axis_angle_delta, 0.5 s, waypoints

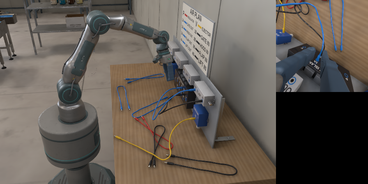R 608 120 976, 22 -28 -93, -24 91 -33, 21. Base. Camera 415 -1222 1663, 0 87 -50, 100 -1 -1

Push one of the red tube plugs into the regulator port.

position: -8.6 -7.2 3.2; rotation: 0.27 0.27 0.93 41.6; gripper: 4.4
